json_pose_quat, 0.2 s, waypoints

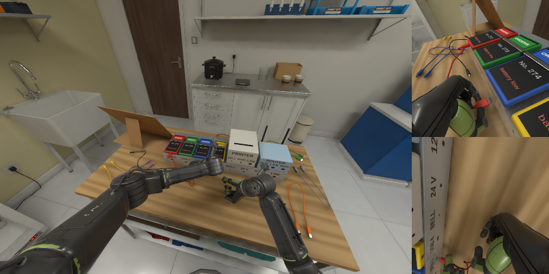R 471 -50 56, 52 79 -33, -14 -30 -94, 9, tips 18 29 106, 18 64 107, 6 43 74, -10 40 66, -22 39 60. L 566 71 25, 41 -12 -90, -17 -98 5, 3, tips 17 -34 106, 18 -58 108, 7 -45 63, -10 -43 56, -22 -42 51. Base. Head 4 39. Camera 109 5 628, 77 5 -63, 7 -100 0
{"right": {"position": [0.471, -0.050, 0.056], "rotation": [0.549, -0.787, 0.217, -0.180], "gripper": 0.009, "thumb": [0.018, 0.029, 0.106], "index": [0.018, 0.064, 0.107], "middle": [0.006, 0.043, 0.074], "ring": [-0.010, 0.040, 0.066], "little": [-0.022, 0.039, 0.060]}, "left": {"position": [0.566, 0.071, 0.025], "rotation": [0.045, 0.972, -0.079, 0.216], "gripper": 0.003, "thumb": [0.017, -0.034, 0.106], "index": [0.018, -0.058, 0.108], "middle": [0.007, -0.045, 0.063], "ring": [-0.010, -0.043, 0.056], "little": [-0.022, -0.042, 0.051]}, "base": [0.000, 0.000, 0.000], "head": [0.067, 0.680]}

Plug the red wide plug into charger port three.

{"right": {"gripper": 0.010, "index": [0.017, 0.064, 0.107], "little": [-0.021, 0.039, 0.060]}, "left": {"position": [0.569, 0.071, 0.025], "gripper": 0.000, "thumb": [0.020, -0.054, 0.094], "index": [0.023, -0.038, 0.094], "middle": [0.007, -0.044, 0.063]}}
